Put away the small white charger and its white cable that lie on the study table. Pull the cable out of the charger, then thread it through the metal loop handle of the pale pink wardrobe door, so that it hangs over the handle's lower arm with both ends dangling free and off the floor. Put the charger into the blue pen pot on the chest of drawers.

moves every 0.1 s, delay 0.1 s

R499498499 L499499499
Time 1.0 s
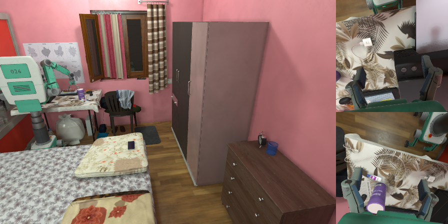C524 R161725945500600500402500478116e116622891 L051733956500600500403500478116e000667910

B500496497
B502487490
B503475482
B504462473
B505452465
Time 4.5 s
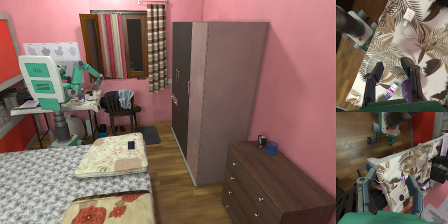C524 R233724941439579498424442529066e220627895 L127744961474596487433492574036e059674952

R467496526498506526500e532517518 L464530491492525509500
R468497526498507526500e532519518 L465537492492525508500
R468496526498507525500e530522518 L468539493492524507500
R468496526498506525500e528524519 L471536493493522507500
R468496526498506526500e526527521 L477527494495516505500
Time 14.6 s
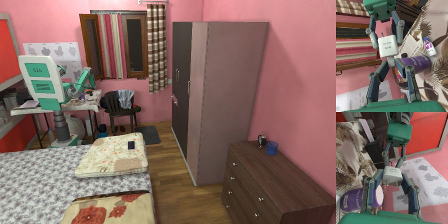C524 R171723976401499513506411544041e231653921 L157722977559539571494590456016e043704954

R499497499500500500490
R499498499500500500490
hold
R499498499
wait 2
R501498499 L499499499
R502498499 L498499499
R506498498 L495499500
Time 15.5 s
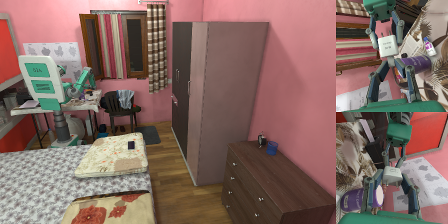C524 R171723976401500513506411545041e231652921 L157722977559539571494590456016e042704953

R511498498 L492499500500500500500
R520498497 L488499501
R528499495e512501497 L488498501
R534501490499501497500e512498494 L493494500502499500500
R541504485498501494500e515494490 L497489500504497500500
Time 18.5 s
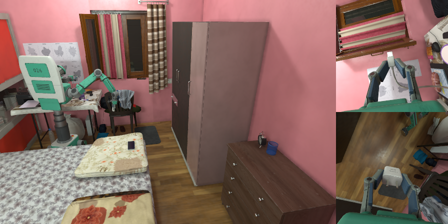C524 R315774882480598508454484587041e271655897 L164685977530500595500600500016e068683955

R534522461494504486500e522520488
R525516471495503489500e517515490
R516510482497501492500e511511494
R507503492e505507498
R501499497
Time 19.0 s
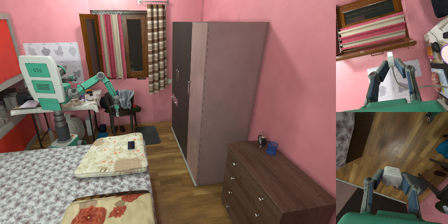C524 R329784866499600501457499590041e281663890 L164685977530500595500600500016e068683955

hold
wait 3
R499498500 L498498499
R498497501
L498499499
L498499499
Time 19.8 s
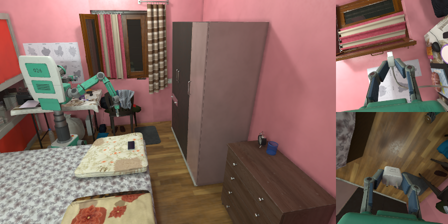C524 R329784866500600501457499590041e281663890 L164685977530500595500600500016e068683955

hold
hold
B501498498
B504492492
R500499499 B509482483
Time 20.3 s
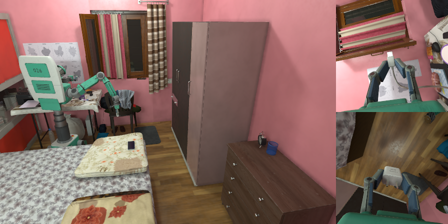C524 R329784866500600501457499590041e281663890 L164685977531500595500600500016e068683955

B514472475
B518463467
B522456460
B525450454
B526446449
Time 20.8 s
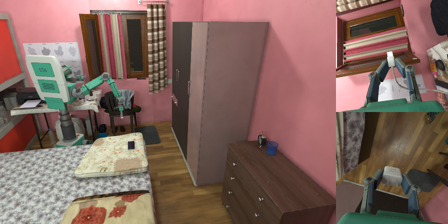C524 R349784849500600501469500595041e303664880 L199685979542500591500600500016e098683967

B527443446
B528442445
B528441444
B528442445
B527444448
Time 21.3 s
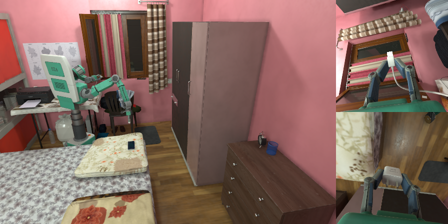C524 R381784811500600501491499600041e345664850 L265685972561500579500600500016e168683985

B525448451
B522454456
B519462463
B515469471
B511478479
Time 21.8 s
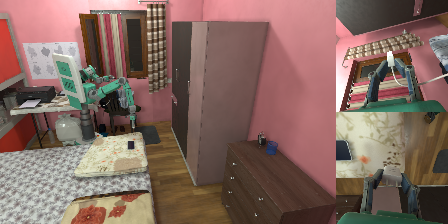C524 R398785781500600501507499600041e367663826 L308685958573500569499600500016e212683987

B507487487
B504495494
B506496494
B514492487
B524486477
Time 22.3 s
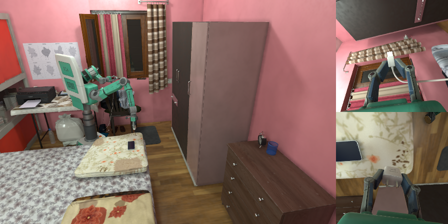C524 R399783775501600500511500599041e372662821 L315685956576500565501600500016e224683988

B532481469
B540475462
B546472456
B551470451
B554468447
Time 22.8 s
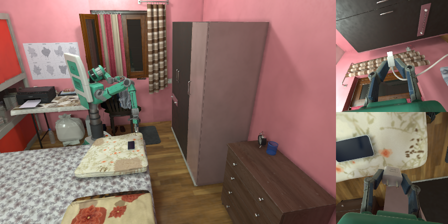C524 R409784761500600501524499597041e386664811 L351685951584500555500600500016e258683993

B556466444
B557466444
B556466445
B554467446
B550469450
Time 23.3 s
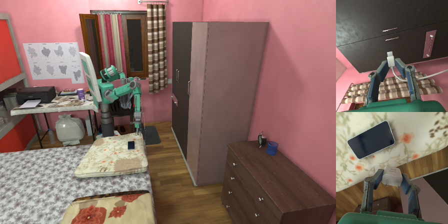C524 R418784736500600501544499590041e406664790 L402686934593500536500600500016e319683995

B546473455
B539477461
B532481468
B524486476
B516491485
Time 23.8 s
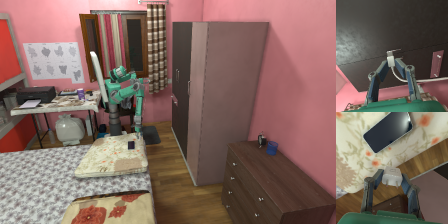C524 R422785716500600501557499582041e419663770 L437685914598500521500600500016e370683988

B507496493
hold
B500501499
B502500498
B504500497
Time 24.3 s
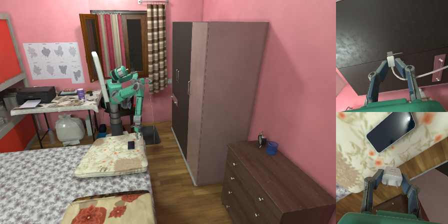C524 R421784715501600500559499581041e419662768 L438685913598500519500600500016e373683987

B505499497
B506499496
B507499494
B508499493
B508499493
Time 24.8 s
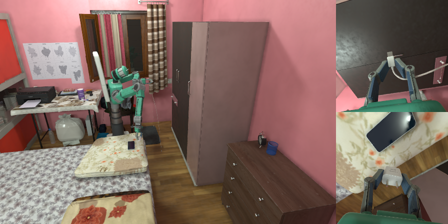C524 R421784714500600501560499580041e421663767 L443685911598500517500600500016e378683986

B509500493
B509500492
B510499491
B510499491
B510499491
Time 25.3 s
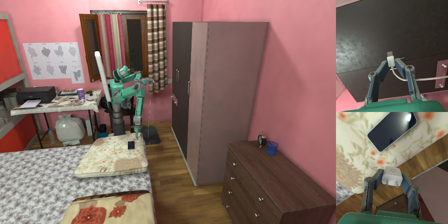C524 R421784712500600500563499578041e422663765 L449685909599500514500600500016e388683986

B510499491
B511499491
B511499491
B510499492
B509499492
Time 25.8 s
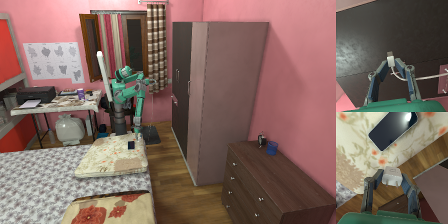C524 R421784710500600500565499576041e424663763 L455685906599500511500600500016e396683985

B509499492
B509499492
B508499493
B507499494
B506500495
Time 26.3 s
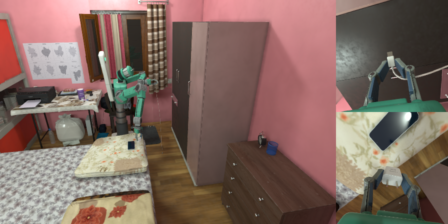C524 R421784709500600500567499574041e425663762 L461685903600500508500600500016e404683984

B505500496
B504500496
B503500497
B502500498
hold
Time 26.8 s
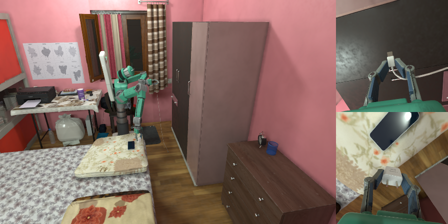C524 R421784708500600500568499573041e426663761 L463685902600500507500600500016e408683983

hold
B501500500
hold
B501499499
B501499498
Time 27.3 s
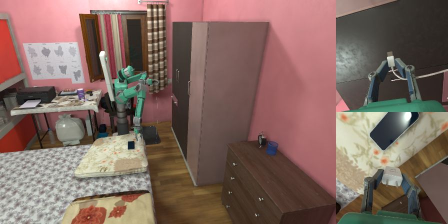C524 R421784708500600500568499573041e426663761 L464685902600500507500600500016e409683983

B502500498
B502500498
B503500498
B503500498
B503500497
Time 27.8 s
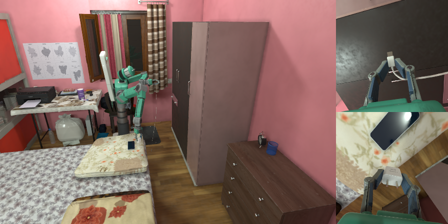C524 R421784707500600500569499572041e426663760 L465685901600500506500600500016e410683983

B503500497
B504500497
B504499497
B504499496
B505500496
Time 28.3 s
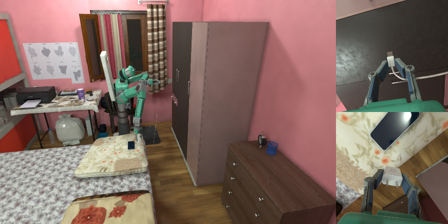C524 R421784706500600500570499571041e427663759 L468685900600500505500600500016e414683982

B505500496
B505499496
B505499496
B505500496
B505500496
